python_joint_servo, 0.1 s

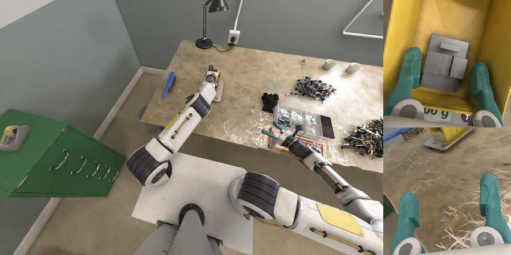R joints 107 76 62 118 20 42 55, 412 -301 131, 66 73 -19, 74 -67 -1, 72. L joints -28 79 -42 42 -136 -38 0, 716 50 62, 53 0 -85, 0 -100 0, 57. Torso joints 592. Camera 6 14 715, 46 12 -88, 24 -97 0
right.servo_j([1.864, 1.325, 1.079, 2.059, 0.346, 0.737, 0.967])
right.gripper.move(0.072)
left.servo_j([-0.486, 1.373, -0.733, 0.728, -2.369, -0.668, -0.005])
left.gripper.move(0.057)
torso.move(0.592)

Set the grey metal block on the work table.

left.servo_j([-0.470, 1.418, -0.733, 0.685, -2.362, -0.656, 0.006])
